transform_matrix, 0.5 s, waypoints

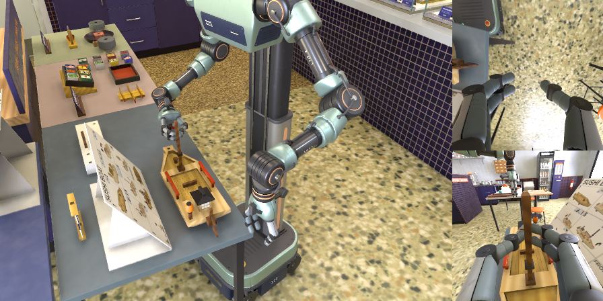R 319 -46 219, 32 93 -17, 95 -32 1, 5, tips 0 -11 144, 12 11 146, -12 11 146. L 398 495 197, 1 -2 -100, 9 100 -2, 41, tips 0 30 146, 12 -29 146, -12 -28 146. Base. Camera 920 1011 1024, -50 -63 -59, -77 63 -2
right matrix: 0.044 0.947 0.318 0.319 0.160 -0.321 0.933 -0.046 0.986 0.010 -0.166 0.219; gripper: 0.005; thumb: 0.000 -0.011 0.144; index: 0.012 0.011 0.146; middle: -0.012 0.011 0.146
left matrix: -0.996 0.092 0.005 0.398 0.092 0.996 -0.018 0.495 -0.007 -0.018 -1.000 0.197; gripper: 0.041; thumb: 0.000 0.030 0.146; index: 0.012 -0.029 0.146; middle: -0.012 -0.028 0.146
base: 0.000 0.000 0.000

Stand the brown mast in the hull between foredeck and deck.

right matrix: 0.044 0.947 0.318 0.319 0.162 -0.321 0.933 -0.046 0.986 0.010 -0.167 0.206; gripper: 0.000; thumb: 0.000 0.011 0.132; index: 0.012 -0.006 0.138; middle: -0.012 -0.005 0.138
left matrix: -0.996 0.092 0.005 0.398 0.092 0.996 -0.018 0.495 -0.007 -0.017 -1.000 0.197
